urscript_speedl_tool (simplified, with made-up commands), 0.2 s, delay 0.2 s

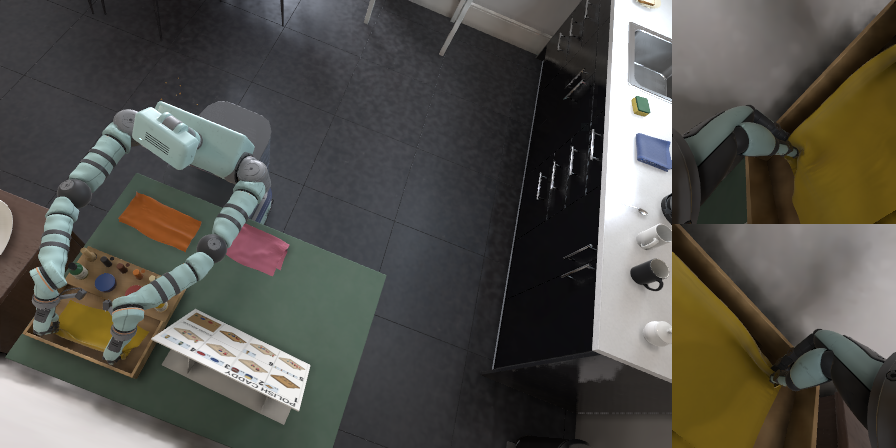R -587 1373 227, -2 100 -6, -33 -7 -94, 0, tips 13 33 105, 18 41 105, 2 38 105. L -396 1371 158, -3 100 -6, 34 7 94, 0, tips 14 -35 106, 19 -45 106, 7 -44 107. Base. Camera 2214, 17 89 42, 98 -19 0

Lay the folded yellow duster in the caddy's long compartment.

right: speedl(in_tool([0.000, 0.000, 0.000, 0.00, 0.00, 0.00]), a=5)
right: rq_move(255)
right: set_thumb([0.000, 0.000, 0.000])
right: set_index([0.000, 0.000, 0.000])
right: set_middle([0.000, 0.000, 0.000])
left: speedl(in_tool([0.000, 0.000, 0.000, 0.00, 0.00, 0.00]), a=5)
left: rq_move(255)
left: set_thumb([0.000, 0.000, 0.000])
left: set_index([0.000, 0.000, 0.000])
left: set_middle([0.000, 0.000, 0.000])
set_base([0.000, 0.000, 0.00])
